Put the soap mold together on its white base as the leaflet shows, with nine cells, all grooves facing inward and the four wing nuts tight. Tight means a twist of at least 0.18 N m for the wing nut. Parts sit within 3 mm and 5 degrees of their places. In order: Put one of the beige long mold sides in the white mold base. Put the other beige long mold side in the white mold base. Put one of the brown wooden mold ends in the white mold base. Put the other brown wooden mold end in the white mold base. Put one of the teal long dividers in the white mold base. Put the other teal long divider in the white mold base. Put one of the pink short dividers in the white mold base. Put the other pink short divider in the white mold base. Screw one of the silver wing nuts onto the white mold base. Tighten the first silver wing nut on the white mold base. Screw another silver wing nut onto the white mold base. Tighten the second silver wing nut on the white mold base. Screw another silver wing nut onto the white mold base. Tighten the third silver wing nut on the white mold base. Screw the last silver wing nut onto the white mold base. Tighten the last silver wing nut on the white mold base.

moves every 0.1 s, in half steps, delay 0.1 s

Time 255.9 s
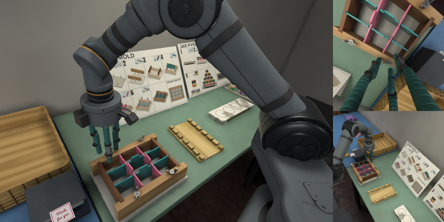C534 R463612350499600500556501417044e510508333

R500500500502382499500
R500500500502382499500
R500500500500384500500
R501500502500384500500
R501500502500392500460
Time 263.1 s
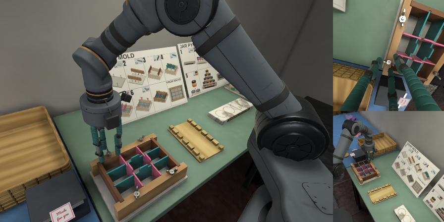C534 R462613350499600500598501522044e509506333

R499500498500474500460
R500500500500496500461
hold
hold
hold
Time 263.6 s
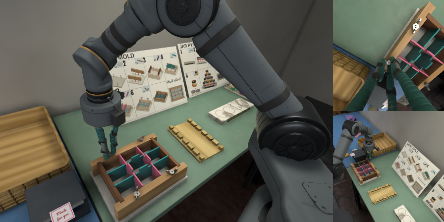C534 R462613350499600500591501542017e509507333

hold
hold
hold
hold
hold
R502500499500550500500
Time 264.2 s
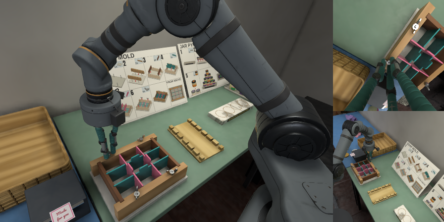C534 R462613350500600500591500542015e509507333

R502500499500598500500
R500500500498618501500
R500500500498618501500
R500500500498618501500e507506502
R500500500500618500500
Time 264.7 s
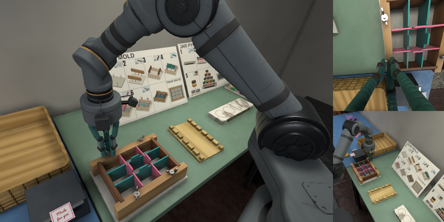C534 R463613350500600500594500465015e509507333

R499500498501618502500
R499500498501618502500
R498500501501618502500
R498500501498616501500
R498500501500618503500e508504501
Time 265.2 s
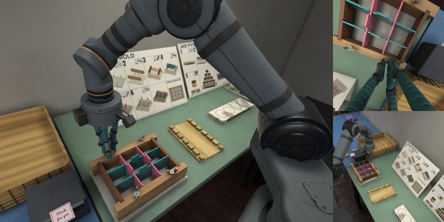C534 R463613350500600500512500401015e509508333

R498500501501618502500
R498500501501616502500
R498500501501618502500
R498500501501618502500
R498500501500618500500e507510499
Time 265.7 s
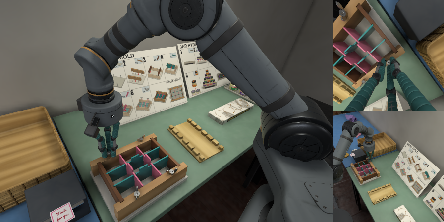C534 R463613350500600500417499444015e510508334

R500500503502618499500
R500500503500618500500
R500500503500616500500
R500500503500618500500
R500500503500620500500
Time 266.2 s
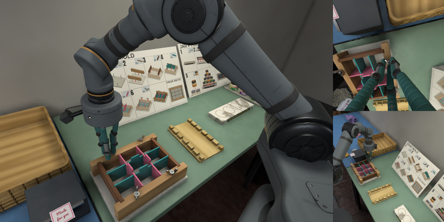C534 R463613349499600500412499547015e511510333

R501500502500616500500
R501500502500616500500
R501500502500610500528
R501500502499570498500e506510501
R503500500499526498500
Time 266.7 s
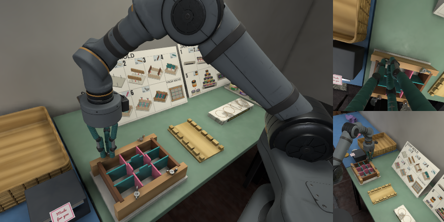C534 R462613349499600501499499600017e511510333

hold
hold
hold
hold
hold
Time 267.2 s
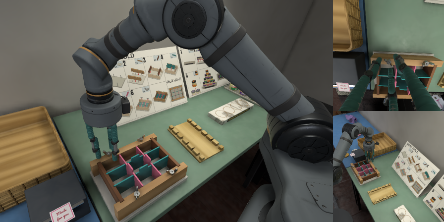C534 R463613349500600500511500599044e512511333

R500500500500452500500
R501500502500404500500
R501500502500384500500
R500500500500382500500
R500498500500384500500
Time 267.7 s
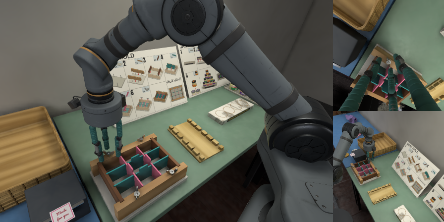C534 R463613350500600500438500578043e511510333

R500498500500382500500
R501500502500382500500
R500500500500382500500
R500500500500382500500e503504500
R498500501500382500500
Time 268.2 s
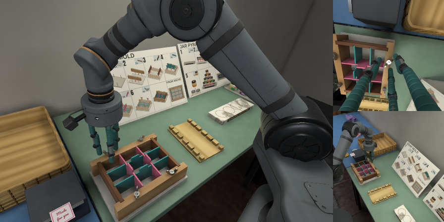C534 R463613350499600500400499491044e510508333

R501500502500382500500
R500500500500384500500
R500500500500384500500
R500500500500384500500
R500500500502382499500
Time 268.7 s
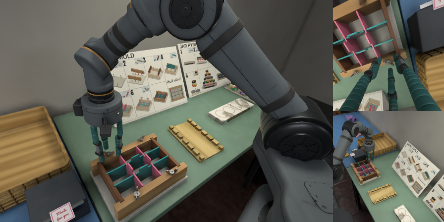C534 R463613350499600500462500407043e510508333

R500500500502384499500
R500500500500382500500
R501500502500382500500e500506503
R501500502500384500500
R501500502502384499500
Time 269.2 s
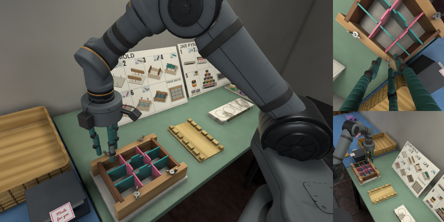C534 R463613350499600500573501431043e510507334

R498500501502384499500
R497502500500382500500
R500500500500382500500
R500500500500392500460
R498500501502432499460
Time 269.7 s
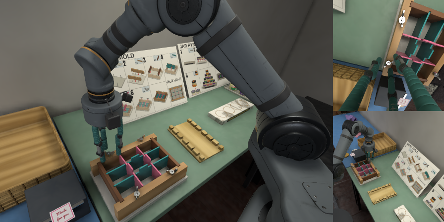C534 R463613350499600500598501522043e509506334

R498500501502476499460
R500500500500498500464
hold
R500500500500500500500
hold
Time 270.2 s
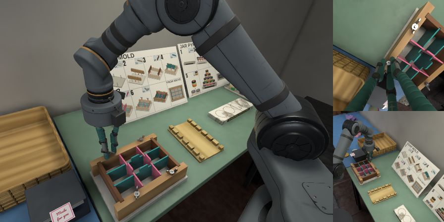C534 R463613350499600500591501541017e509506334

hold
hold
hold
R503500500500548500500e507504499
R503500500500596500500
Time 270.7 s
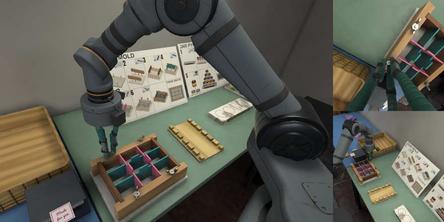C534 R462613350499600500593501537015e509506334

R503500500500614500500
R504500499500616500500
R503500497500616500500
R503500497499616498500e504504499
R500500497499616498500
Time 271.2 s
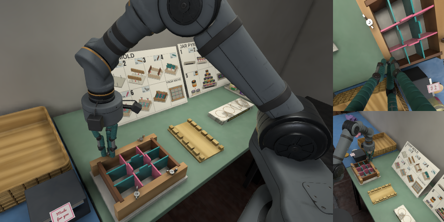C534 R463613350499600500578501437015e510507334

R500500497499616498500
R500500497499618498500
R500500497498616501500
R499500498498616501500e506506501
R497500497498616501500
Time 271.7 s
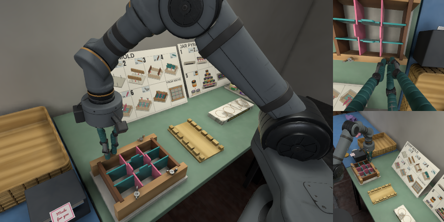C534 R463613350499600501482501402015e510507333

R496500498498616501500
R497500500498616501500
R496500501498616501500
R496500501498616501500
R496500501498616501500e504506502
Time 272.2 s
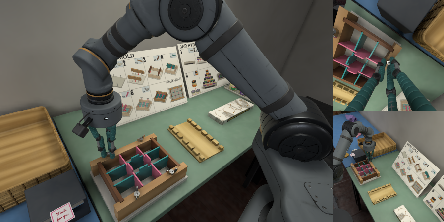C534 R463613349500600500405500469015e510508333

R497500503500616503500
R497500503501616502500
R498500504501614502500
R498500504501600502500e506510501
R498500504501586502500
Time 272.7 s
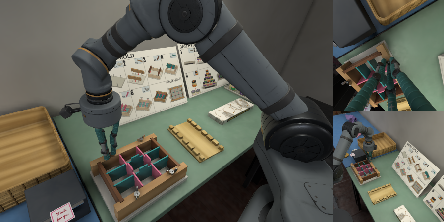C534 R462613349500600500427500568015e510509333

R499500506500580503500
R499500506501578502500
R501500504501578502500
R501500504501576502500
R501500504501548502500
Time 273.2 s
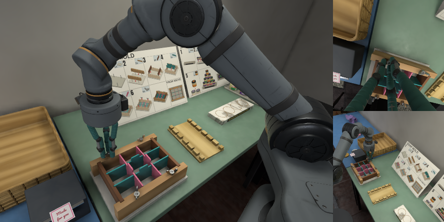C534 R462613350500600500490500600015e511511333

R501500504500520500500
hold
R503500503
hold
hold
R503498503501502502520
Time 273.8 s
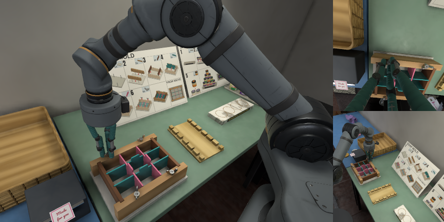C534 R462613350500600500504500600016e511511333

hold
hold
hold
hold
hold
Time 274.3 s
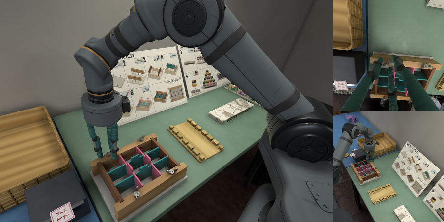C534 R463613350499600500505500600036e512511333

hold
hold
R500488500
R500474500
R500460500
R498454501502496499524
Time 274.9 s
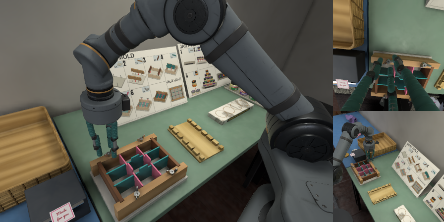C534 R462610350499600500505500600036e512509333

R492452506511480504500
R488456510522462508500
R486456511527454512500
R483456514528452513500
R483456514527452512500
